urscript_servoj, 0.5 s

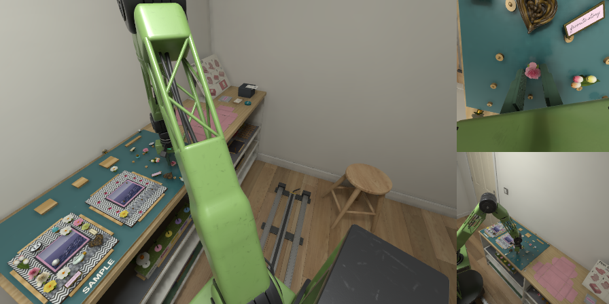R joints 19 34 123 0 23 15, 674 -214 21, 0 0 -100, 56 83 0, 27. Torso joints 538. Base. Camera -2 131 671, 52 -58 -63, -74 -67 0
servoj([0.3356, 0.5900, 2.1406, -0.0003, 0.4072, 0.2636])
rq_move(188)
set_torso([0.538])
set_base([0.000, 0.000, 0.0000])

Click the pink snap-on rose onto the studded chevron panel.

servoj([0.2567, 0.5184, 2.1593, 0.0088, 0.4658, 0.3176])
rq_move(200)
set_base([0.000, 0.000, 0.0001])
